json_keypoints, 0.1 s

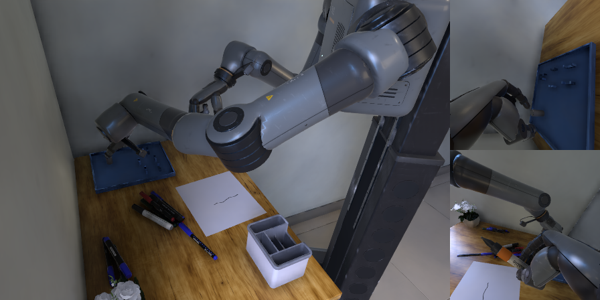R 417 30 191, -12 38 -92, 94 35 2, 12, tips 17 31 123, 25 59 125, 6 59 124, -14 43 56. L 696 32 95, 53 -11 -84, 6 99 -9, 19, tips 17 -21 123, 25 -68 124, 6 -44 75, -13 -40 66. Base. Camera 306 766 625, 6 -83 -56, -99 -11 5
{"right": {"points": [431.4, -15.5, 301.2, 401.9, 24.6, 190.8, 431.5, 35.6, 191.4], "thumb": [16.7, 30.9, 123.2], "index": [24.5, 58.8, 125.2], "middle": [5.6, 59.2, 124.2], "ring": [-13.6, 43.0, 56.3]}, "left": {"points": [632.1, 45.2, 195.4, 697.2, 51.3, 92.9, 694.9, 12.7, 96.5], "thumb": [17.0, -20.9, 122.9], "index": [25.4, -68.0, 124.3], "middle": [5.6, -44.4, 74.7], "ring": [-13.1, -40.4, 66.0]}, "base": [0.0, 0.0, 0.000]}

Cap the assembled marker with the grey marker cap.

{"right": {"points": [444.8, -42.8, 285.1, 418.2, 26.7, 190.5, 437.5, 32.0, 191.1], "thumb": [20.2, 55.6, 114.0], "index": [23.6, 43.3, 119.1], "middle": [5.6, 48.9, 119.6], "ring": [-13.5, 43.0, 56.2]}, "left": {"points": [651.6, 19.5, 186.5, 719.7, 27.8, 86.2, 721.1, -10.2, 91.3], "thumb": [17.0, -20.9, 123.9], "index": [25.9, -70.0, 124.7], "middle": [5.6, -43.3, 74.7], "ring": [-13.1, -40.4, 66.9]}, "base": [0.2, 0.0, 0.000]}
